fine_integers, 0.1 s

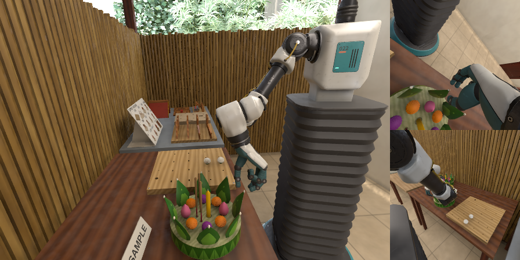R 437 -370 129, 22 -22 -95, -20 94 -27, 26, tips 14 26 125, 24 67 126, 7 67 125, -10 40 66, -22 39 59. Base. Camera 959 -391 493, -91 -23 -33, -23 97 -4
43680,-37026,12874,-3319,28997,-3722,2647,1438,2595,12459,2395,6742,12567,673,6743,12528,-990,3978,6550,-2153,3894,5941,0,0,0

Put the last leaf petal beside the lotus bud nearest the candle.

43623,-36708,17292,-1961,29518,-3514,3877,1538,1495,12459,2395,7842,12567,673,7843,12528,-994,3982,6508,-2131,3894,5943,-1,0,-1
